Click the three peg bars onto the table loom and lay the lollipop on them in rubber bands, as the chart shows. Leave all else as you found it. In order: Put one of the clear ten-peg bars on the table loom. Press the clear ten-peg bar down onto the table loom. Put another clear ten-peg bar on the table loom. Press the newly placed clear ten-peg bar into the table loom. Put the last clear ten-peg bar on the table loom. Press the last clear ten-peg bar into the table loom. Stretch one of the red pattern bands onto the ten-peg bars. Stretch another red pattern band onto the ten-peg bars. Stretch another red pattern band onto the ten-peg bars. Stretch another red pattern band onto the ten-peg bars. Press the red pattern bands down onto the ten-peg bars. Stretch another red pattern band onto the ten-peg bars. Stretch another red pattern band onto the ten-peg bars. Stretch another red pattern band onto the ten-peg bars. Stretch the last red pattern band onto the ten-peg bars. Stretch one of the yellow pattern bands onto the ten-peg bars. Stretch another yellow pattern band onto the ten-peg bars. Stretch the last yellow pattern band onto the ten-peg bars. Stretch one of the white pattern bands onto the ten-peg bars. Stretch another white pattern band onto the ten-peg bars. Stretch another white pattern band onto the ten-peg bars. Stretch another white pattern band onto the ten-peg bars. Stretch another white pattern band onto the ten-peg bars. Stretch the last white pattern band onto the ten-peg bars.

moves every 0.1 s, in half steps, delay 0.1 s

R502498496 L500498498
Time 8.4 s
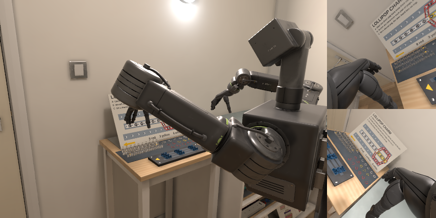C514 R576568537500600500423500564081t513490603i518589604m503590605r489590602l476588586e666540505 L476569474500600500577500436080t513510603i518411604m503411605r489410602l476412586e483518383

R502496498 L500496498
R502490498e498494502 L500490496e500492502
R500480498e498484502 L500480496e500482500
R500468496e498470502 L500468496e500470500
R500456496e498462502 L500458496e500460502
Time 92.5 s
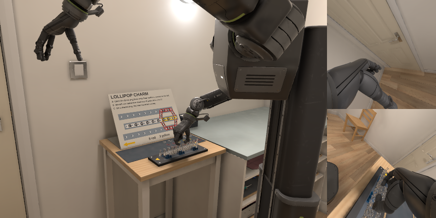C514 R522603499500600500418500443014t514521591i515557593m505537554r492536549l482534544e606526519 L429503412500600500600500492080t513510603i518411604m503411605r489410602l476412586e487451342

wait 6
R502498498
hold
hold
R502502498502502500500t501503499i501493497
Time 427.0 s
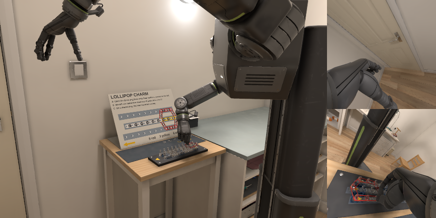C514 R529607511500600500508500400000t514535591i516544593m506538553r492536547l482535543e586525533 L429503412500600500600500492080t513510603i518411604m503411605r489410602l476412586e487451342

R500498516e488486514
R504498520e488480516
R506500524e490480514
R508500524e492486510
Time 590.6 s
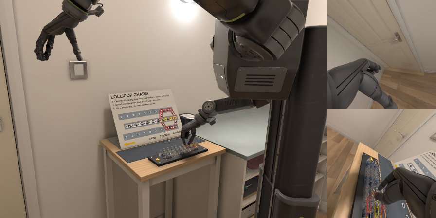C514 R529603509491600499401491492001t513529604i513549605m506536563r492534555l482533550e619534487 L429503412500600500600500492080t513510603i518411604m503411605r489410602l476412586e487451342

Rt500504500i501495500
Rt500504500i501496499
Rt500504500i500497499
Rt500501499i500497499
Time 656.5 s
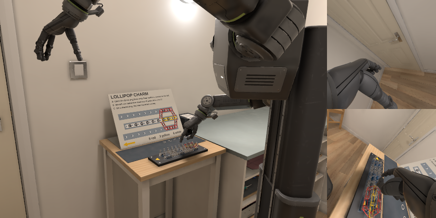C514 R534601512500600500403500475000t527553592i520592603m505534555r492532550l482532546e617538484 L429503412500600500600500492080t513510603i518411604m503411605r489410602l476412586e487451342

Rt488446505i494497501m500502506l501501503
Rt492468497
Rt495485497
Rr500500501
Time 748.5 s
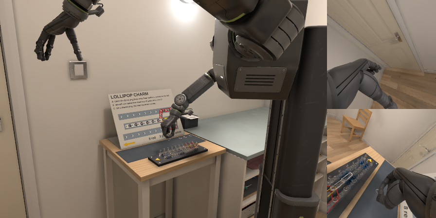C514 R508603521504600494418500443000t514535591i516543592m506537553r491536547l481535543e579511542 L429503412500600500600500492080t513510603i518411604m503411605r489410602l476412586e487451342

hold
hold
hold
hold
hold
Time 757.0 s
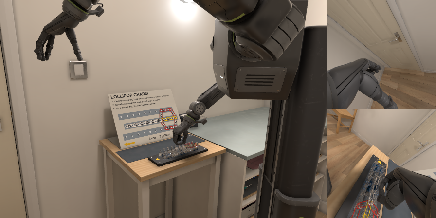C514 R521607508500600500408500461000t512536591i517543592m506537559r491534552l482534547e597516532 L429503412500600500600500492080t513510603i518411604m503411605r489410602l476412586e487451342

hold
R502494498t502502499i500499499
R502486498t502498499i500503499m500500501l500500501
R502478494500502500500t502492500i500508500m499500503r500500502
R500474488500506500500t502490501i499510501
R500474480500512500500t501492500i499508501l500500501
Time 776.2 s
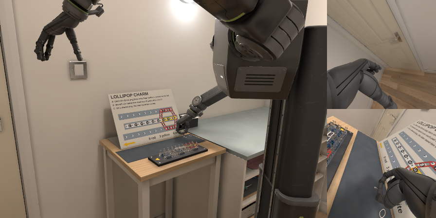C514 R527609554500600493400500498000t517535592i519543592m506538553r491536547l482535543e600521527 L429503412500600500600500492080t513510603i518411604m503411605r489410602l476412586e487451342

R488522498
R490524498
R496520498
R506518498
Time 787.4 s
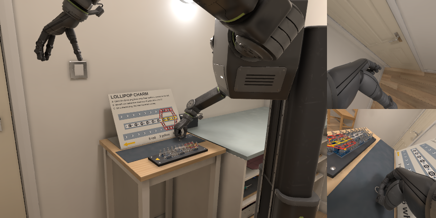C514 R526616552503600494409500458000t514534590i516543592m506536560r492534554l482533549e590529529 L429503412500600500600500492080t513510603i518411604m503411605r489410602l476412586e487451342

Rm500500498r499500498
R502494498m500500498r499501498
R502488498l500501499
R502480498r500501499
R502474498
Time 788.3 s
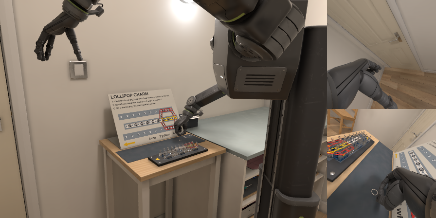C514 R526610552503600494409500458000t514534590i516543592m506536558r492535551l482534546e593526530 L429503412500600500600500492080t513510603i518411604m503411605r489410602l476412586e487451342

hold
hold
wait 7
R502500500500496500500i500499499
R504500500500492500500t500499499i500502499m500500501r500500501l500499501
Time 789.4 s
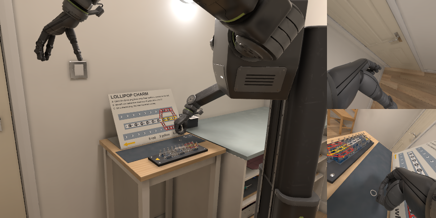C514 R526609552503600494409500458000t514534590i516543592m506536558r492535551l482534546e593525530 L429503412500600500600500492080t513510603i518411604m503411605r489410602l476412586e487451342

R504504502500484500500t500495500i499507500m500500502r500499503l500500501
R506506504500478500500t500492500i499509500m500499503r500499504
R506506504500474500500t500493501m500499503r500499504l500500501
R506506504500476500500t500496501m500501503r500500502l500500501
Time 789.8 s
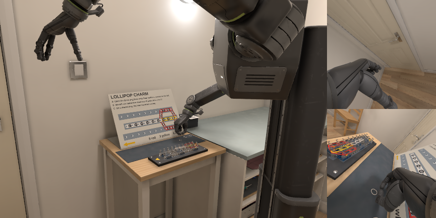C514 R526610553504600494413500451000t514530590i515549591m506536559r492534553l482534547e591526530 L429503412500600500600500492080t513510603i518411604m503411605r489410602l476412586e487451342

R504502502500482500500r500500501l500500501
R504502502500488500500l500500501
hold
hold
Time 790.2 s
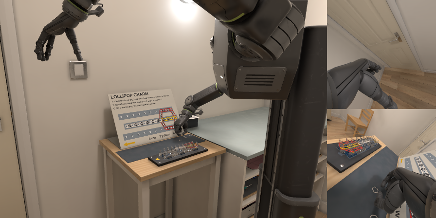C514 R527611554504600494419500442006t514526591i515553591m506537562r492534555l482534548e588527531 L429503412500600500600500492080t513510603i518411604m503411605r489410602l476412586e487451342

Rl501500501
hold
hold
Rl500499501
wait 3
R502508494500504502500t500502500i500498500
R502518492500506502500t500503499i500497499m500500499r500500499l500500499
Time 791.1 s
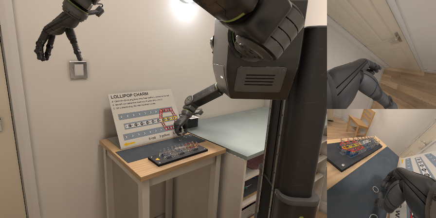C514 R527611554505600494419500441006t514526591i515553592m506537562r492534555l482533550e588527531 L429503412500600500600500492080t513510603i518411604m503411605r489410602l476412586e487451342

R502526490500510500500t500502500i500498500m499500500r500501500
R502530492502510500500t500500499r500501500
R502528494t501503499i501497499m500500499r500500499l501500499
R502522496t500499500i500500501m500500501r500499500l501500501
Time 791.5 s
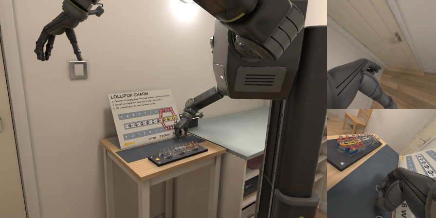C514 R527615553504600494417500445003t514528590i515551591m505537562r492534555l482533550e588529530 L429503412500600500600500492080t513510603i518411604m503411605r489410602l476412586e487451342

R502512498t500501499i500498499m501500500l501500500
Rt500500501i500500501m500500501r500500501l500500501
R500500498t500501500i500498499
Rt501503499i501496499m500500497r500500498l500500498
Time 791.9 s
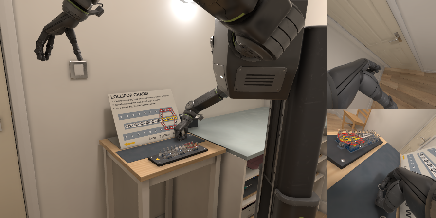C514 R527618552504600494416500446001t515529590i515549591m505537562r492534555l482533550e587531529 L429503412500600500600500492080t513510603i518411604m503411605r489410602l476412586e487451342

Rt500504498
Rt500500501i500501501m500500501r500500501l500500501
Rt500503501i500497501r500500502l500500502
Ri500497501
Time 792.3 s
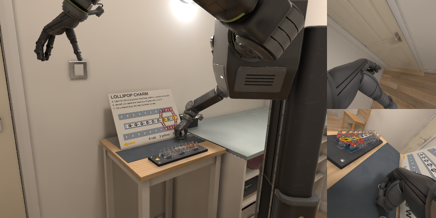C514 R527618552504600494416500446000t515532589i516547591m505537561r492533555l482532549e587532529 L429503412500600500600500492080t513510603i518411604m503411605r489410602l476412586e487451342

Rt500504500
Rt500504500i501496499
Ri501496499
Rt500504500
Rt499500500i500495499
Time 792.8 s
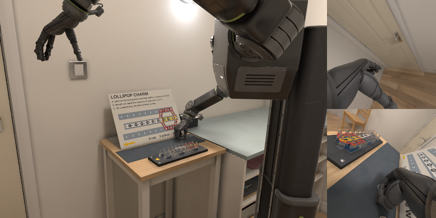C514 R527618552504600494416500446000t515535591i517543592m505537563r492534556l482533550e587532529 L429503412500600500600500492080t513510603i518411604m503411605r489410602l476412586e487451342

Rt500502498i500497498m500500499r500500499l500500499
Rt500505497i500495497m500500497r500500498l500500498
Rr500500497l501500498
Ri501495497m500500497l501500498
Rm500500497r500500497l501500498
R502498498e498494506
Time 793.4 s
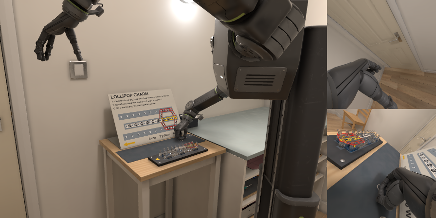C514 R527618552504600494416500446000t514534591i516543592m505537559r492533553l483533548e587531529 L429503412500600500600500492080t513510603i518411604m503411605r489410602l476412586e487451342

R502492498m500500497r500500498l500500498
R500488496r500500498l500500498
R496484496m500500497r500500498
R494484494r500501498l500501499
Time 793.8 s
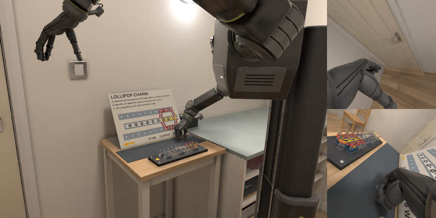C514 R527617552504600494416500446000t515535591i517543592m505537556r492533551l482533546e587530529 L429503412500600500600500492080t513510603i518411604m503411605r489410602l476412586e487451342

R492486492l500501499
R490490490
R490494490r499501499l500501499
R492498492
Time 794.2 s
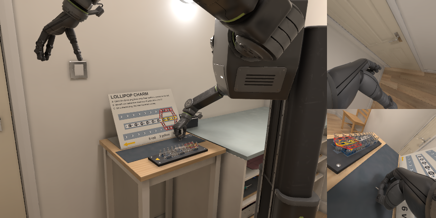C514 R525615551504600495416500446000t515535591i517543592m505537554r492534549l482534545e588529530 L429503412500600500600500492080t513510603i518411604m503411605r489410602l476412586e487451342

R496502494
R498504496r500501499
hold
hold
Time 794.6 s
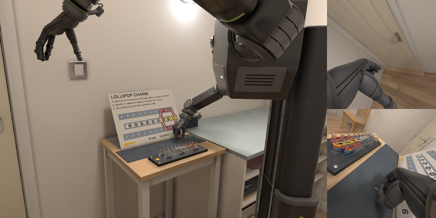C514 R524615551504600494416500446000t515535591i517543592m505537554r491535548l482534544e587529530 L429503412500600500600500492080t513510603i518411604m503411605r489410602l476412586e487451342

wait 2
Rt500503498i500497498m500500502r500500501l500500501
Rt500500499i499501499m500500505r500497503l500500503
Rt500497499i499504499m500500507r500499504l501498504
Ri499505500m500499504l501499505
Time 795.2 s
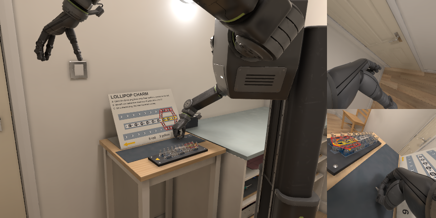C514 R524616551504600494416500446000t514534591i516544592m505537557r492534550l482534546e587530530 L429503412500600500600500492080t513510603i518411604m503411605r489410602l476412586e487451342

Rt500497500m500499503r500500502
Ri500501500m500500502r500500502
Rl500500501
Rr500500502
hold
Rr500500502
hold
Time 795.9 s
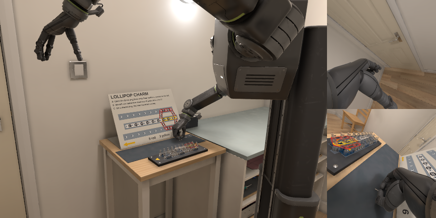C514 R524616551504600494416500446000t514531590i516547591m506536562r492534555l482533550e587530530 L429503412500600500600500492080t513510603i518411604m503411605r489410602l476412586e487451342

hold
Rt500505500i500496500
hold
Ri500496500
Rt500504500i501495499
Rt500504500
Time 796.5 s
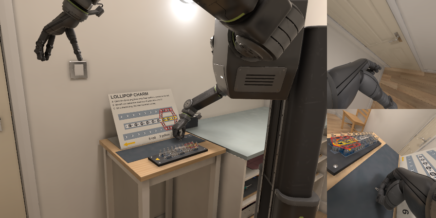C514 R524616551504600494416500446000t514535591i516544592m506536562r492534556l482533550e587530530 L429503412500600500600500492080t513510603i518411604m503411605r489410602l476412586e487451342

Ri501495498
Rt500501499i500498499
Rt501504497i501495497m500500499r500500499
Rt501507496i501493495m500500497r500500497l500500498
Rt501507496
Rm500500497l501500498
R502494498i502493495m500500497r500500498l501500498
R502488498r500500498
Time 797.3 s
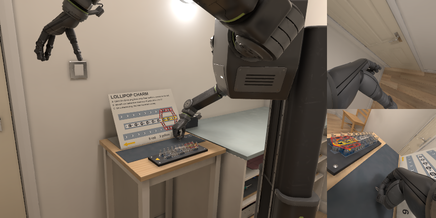C514 R524616551504600494416500446000t514535591i516544593m506537559r492534553l482533548e587530530 L429503412500600500600500492080t513510603i518411604m503411605r489410602l476412586e487451342

R502480498m500500497r500500498l500500498
R502474498r500500498l500500498
R502470498m500500497r500500498
R502470498r500500498l500500498
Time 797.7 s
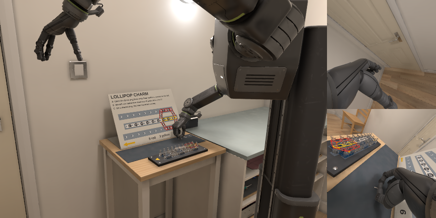C514 R524613550504600495416500446000t517535591i520543593m506537556r492534551l482533546e588528530 L429503412500600500600500492080t513510603i518411604m503411605r489410602l476412586e487451342

R502476498m500500498r500501498
Rm500501498l500501498
R502492498
Rr500501499
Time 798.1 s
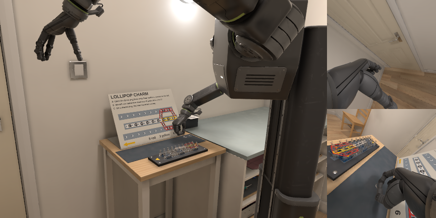C514 R524609551504600495416500446000t517535591i520543593m506537553r492534548l482533544e590525531 L429503412500600500600500492080t513510603i518411604m503411605r489410602l476412586e487451342

Rl500501499
hold
Rr499501499
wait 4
R498506496
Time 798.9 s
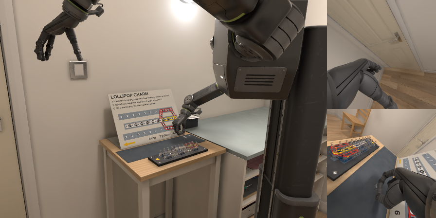C514 R524609551504600494416500446000t517535591i520543593m506538553r491536547l482535542e590525531 L429503412500600500600500492080t513510603i518411604m503411605r489410602l476412586e487451342

R494514494
R490522492
R492524492
R498520494
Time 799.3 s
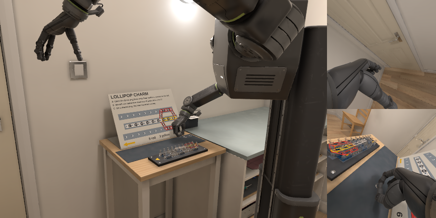C514 R523612550504600494416500445000t517535591i520543593m506538553r491536547l482535542e589527531 L429503412500600500600500492080t513510603i518411604m503411605r489410602l476412586e487451342

R504516500
R510514504
R514512506
R512512506
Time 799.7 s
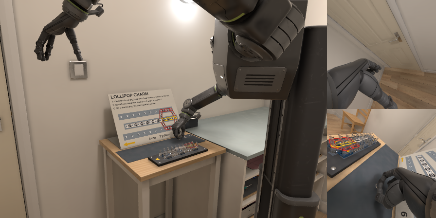C514 R523615550504600494416500445000t517535591i520543593m506538553r491536547l482535542e587529530 L429503412500600500600500492080t513510603i518411604m503411605r489410602l476412586e487451342

R512510504
R508506502
hold
hold
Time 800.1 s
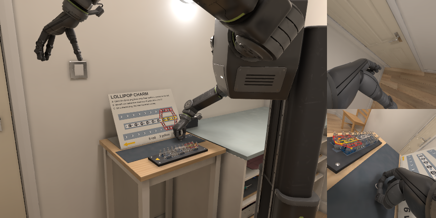C514 R525617551504600494416500446000t517535591i520543593m506538553r491536547l482535542e587531529 L429503412500600500600500492080t513510603i518411604m503411605r489410602l476412586e487451342

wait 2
Rt498503497i497496497m500500502r500500501l500500501
Rt497497498i496503498m500500505r500498505l501499503
Rt498492499i496508499m500499509l501498506
Rt499491500i498510500r500498507l500499504
